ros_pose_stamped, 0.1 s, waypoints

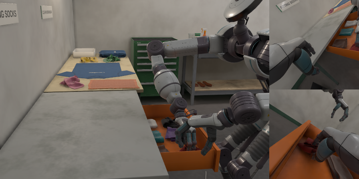R 459 197 699, 1 35 -94, 4 94 35, 32, tips 21 32 153, 30 84 155, 6 84 155. L 568 507 902, 17 -12 -98, -80 57 -20, 64, tips 21 -16 153, 30 -100 155, 6 -100 155. Base. Camera 906 1321 1394, -13 -94 -30, -99 13 1
right_pose: {position: {x: 0.4592, y: 0.1973, z: 0.6989}, orientation: {x: 0.021, y: 0.984, z: 0.178, w: 0.003}}
right_gripper: {position: 0.0320}
right_thumb: {thumb_x: 0.0215, thumb_y: 0.0318, thumb_z: 0.1534}
right_index: {index_x: 0.0297, index_y: 0.0841, index_z: 0.1545}
right_middle: {middle_x: 0.0057, middle_y: 0.0844, middle_z: 0.1545}
left_pose: {position: {x: 0.5680, y: 0.5072, z: 0.9017}, orientation: {x: -0.457, y: 0.883, z: -0.092, w: 0.046}}
left_gripper: {position: 0.0636}
left_thumb: {thumb_x: 0.0210, thumb_y: -0.0159, thumb_z: 0.1532}
left_index: {index_x: 0.0299, index_y: -0.0999, index_z: 0.1546}
left_middle: {middle_x: 0.0055, middle_y: -0.0999, middle_z: 0.1548}
base: {forward: 0.0000, left: 0.0000, turn_left: 0.000}

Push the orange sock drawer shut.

right_pose: {position: {x: 0.4593, y: 0.1909, z: 0.6991}, orientation: {x: 0.021, y: 0.984, z: 0.179, w: 0.002}}
right_gripper: {position: 0.0340}
right_thumb: {thumb_x: 0.0212, thumb_y: 0.0301, thumb_z: 0.1534}
right_index: {index_x: 0.0297, index_y: 0.0851, index_z: 0.1548}
right_middle: {middle_x: 0.0058, middle_y: 0.0853, middle_z: 0.1545}
left_pose: {position: {x: 0.5681, y: 0.5062, z: 0.9015}, orientation: {x: -0.457, y: 0.884, z: -0.089, w: 0.046}}
left_gripper: {position: 0.0639}
left_thumb: {thumb_x: 0.0211, thumb_y: -0.0157, thumb_z: 0.1532}
left_index: {index_x: 0.0298, index_y: -0.0998, index_z: 0.1546}
